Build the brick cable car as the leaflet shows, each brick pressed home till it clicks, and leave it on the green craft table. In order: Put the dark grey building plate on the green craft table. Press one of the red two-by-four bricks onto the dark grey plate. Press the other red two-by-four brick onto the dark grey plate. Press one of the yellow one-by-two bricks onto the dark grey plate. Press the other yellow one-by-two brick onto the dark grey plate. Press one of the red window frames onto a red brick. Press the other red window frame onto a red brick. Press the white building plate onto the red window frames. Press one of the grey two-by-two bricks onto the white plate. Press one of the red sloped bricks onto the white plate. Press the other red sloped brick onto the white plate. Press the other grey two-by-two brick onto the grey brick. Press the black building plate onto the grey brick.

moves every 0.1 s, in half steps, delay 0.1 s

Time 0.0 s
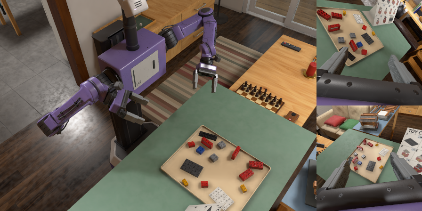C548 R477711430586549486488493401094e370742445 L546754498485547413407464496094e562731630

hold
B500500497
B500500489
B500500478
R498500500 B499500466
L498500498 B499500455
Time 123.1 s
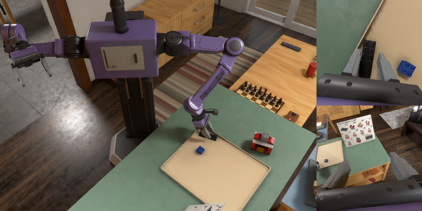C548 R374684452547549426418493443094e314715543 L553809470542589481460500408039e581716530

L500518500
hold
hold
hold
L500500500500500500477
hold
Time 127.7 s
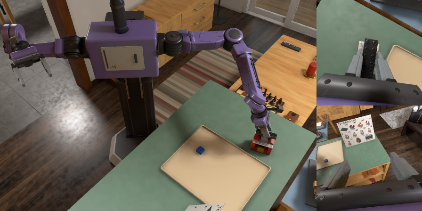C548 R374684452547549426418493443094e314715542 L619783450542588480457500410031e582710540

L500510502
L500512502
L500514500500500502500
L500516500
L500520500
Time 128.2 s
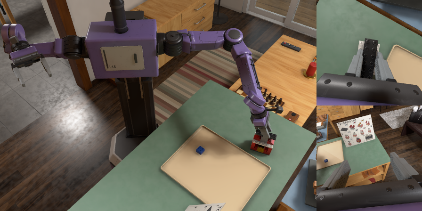C548 R374684452547548426418493443094e314715542 L619784450542588479457500410031e582710540

L500524500
L500520500502500502500
hold
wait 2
L500510500
L500502500502500500511
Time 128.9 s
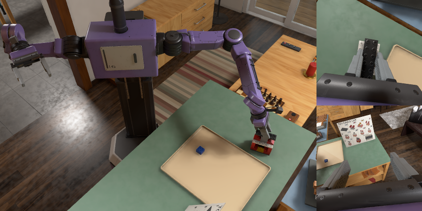C548 R374684452547548426418493443094e314715542 L619785450542588479457499410031e582710540

L500500500
hold
hold
hold
hold
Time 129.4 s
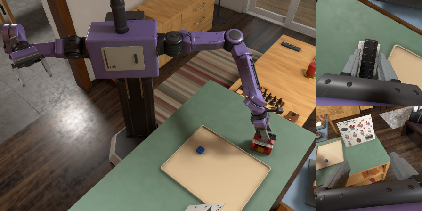C548 R374684452547549426418493443094e314715542 L619785450542588480457500410042e582710540

hold
hold
hold
L500490502
L496478502498500500516
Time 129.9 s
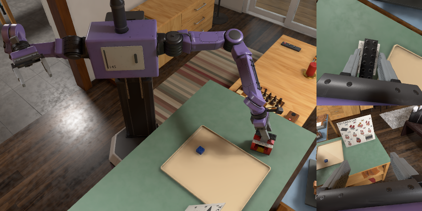C548 R374684452547549426418493443094e314715542 L619784450542588480457500410042e582710540

L488458505496500496500
L477444511495500490526e496486532
L465436518493500482500e496484542
L457438523489500477510e495482548
L459450522491500479500e494484540
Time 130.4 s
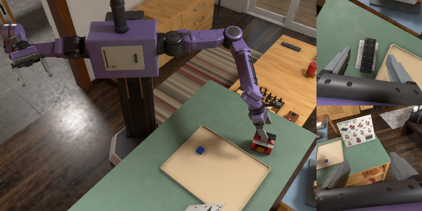C548 R375684452547549426418492443094e314715542 L615775452548585477457500410094e581708547

L469464516493500486500
L484480507496500492500
hold
L498498500
hold
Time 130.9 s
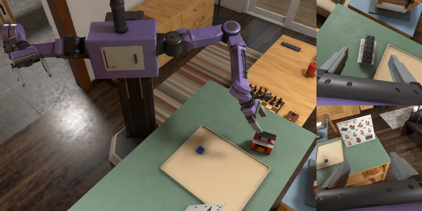C548 R374684452547549426418493443094e314715542 L610769454555579474457500410094e581706551

hold
hold
hold
hold
hold
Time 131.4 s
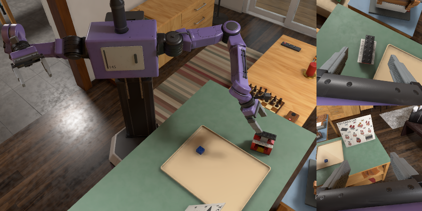C548 R374684452547549426418493443094e314715542 L609769454555579474457500410094e581706551

hold
hold
hold
hold
hold
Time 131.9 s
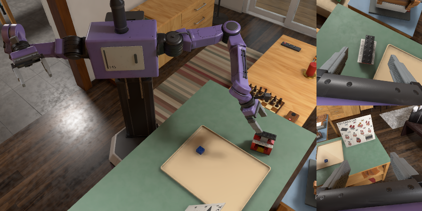C548 R374684452547549426418493443094e314715542 L609769454555579474457500410094e581706551

done
